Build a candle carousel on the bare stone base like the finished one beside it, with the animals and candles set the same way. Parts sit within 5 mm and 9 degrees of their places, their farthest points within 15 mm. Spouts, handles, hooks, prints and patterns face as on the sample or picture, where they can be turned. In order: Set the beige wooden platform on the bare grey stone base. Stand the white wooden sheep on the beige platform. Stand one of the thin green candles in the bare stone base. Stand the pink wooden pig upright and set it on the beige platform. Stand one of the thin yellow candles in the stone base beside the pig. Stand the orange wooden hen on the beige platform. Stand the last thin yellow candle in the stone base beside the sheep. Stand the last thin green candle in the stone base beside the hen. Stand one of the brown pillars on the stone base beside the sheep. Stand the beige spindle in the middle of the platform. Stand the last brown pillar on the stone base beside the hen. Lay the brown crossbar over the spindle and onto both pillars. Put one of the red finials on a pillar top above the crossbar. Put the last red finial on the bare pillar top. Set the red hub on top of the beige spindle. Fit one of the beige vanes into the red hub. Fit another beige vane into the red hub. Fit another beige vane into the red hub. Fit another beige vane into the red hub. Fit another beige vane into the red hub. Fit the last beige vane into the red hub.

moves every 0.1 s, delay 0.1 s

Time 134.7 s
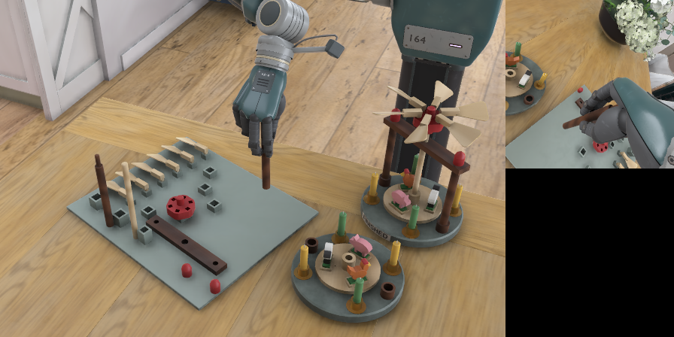C538 R505669477499600498465497406007t515534624i524555626m507558625r490543556l478542551e469615573

R542508466500487500500
R535512467500488500500
R527517472500490499500t501509497i499494498m499496498
R516522484499494499500t501511497m499495498
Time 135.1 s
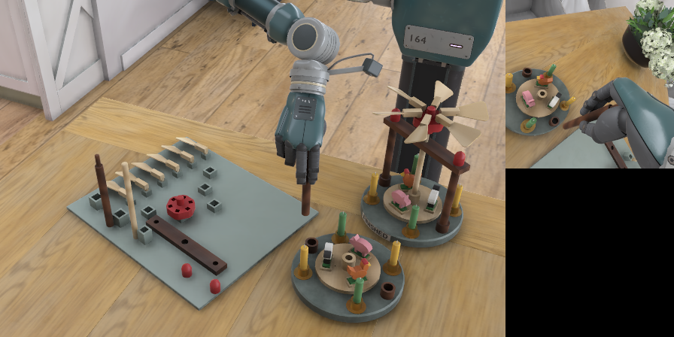C538 R522673462499600498483498401007t515534624i524555626m507558625r490543556l478542551e472610551

R506525495499497500500
R501522500t501509497i498495498m500496498
R501517501t501507497i498496498m500497498
R501510500
